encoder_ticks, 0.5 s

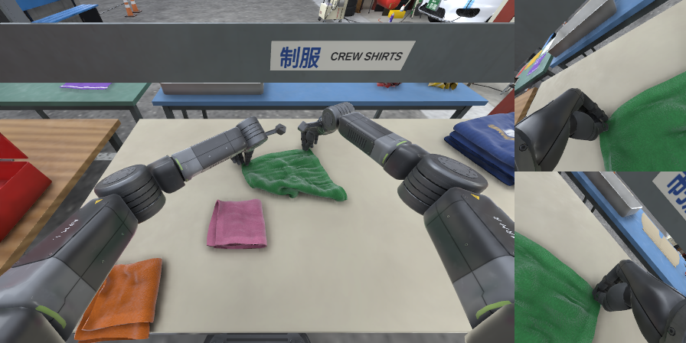R joints 77 23 -77 46 71 -49 5, 702 -192 822, -3 -1 -100, 95 31 -4, 0, tips 14 42 124, 21 47 124, 4 51 127, -13 47 122, -28 49 110. L joints 71 8 -74 64 30 -83 78, 627 41 823, -3 -1 -100, -92 -40 3, 0, tips 15 -38 125, 22 -53 126, 3 -50 126, -12 -47 122, -27 -49 109. Torso joints 268. Base. Head 0 45. Camera 106 -1 1355, 66 0 -75, 0 -100 0
2920,2306,1174,2569,2859,1493,2109,0,14,42,124,21,47,124,4,51,127,-13,47,122,-28,49,110,2857,2135,1203,2777,2392,1101,2940,0,15,-38,125,22,-53,126,3,-50,126,-12,-47,122,-27,-49,109,268,0,0,2048,2048,2561

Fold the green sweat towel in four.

2950,2396,1175,2740,2815,1423,2230,0,22,84,96,18,23,111,5,34,118,-13,47,122,-28,49,110,2886,2163,1228,2872,2420,1039,2907,0,22,-86,96,18,-23,110,5,-35,118,-12,-46,121,-27,-49,109,268,0,0,2048,2048,2560
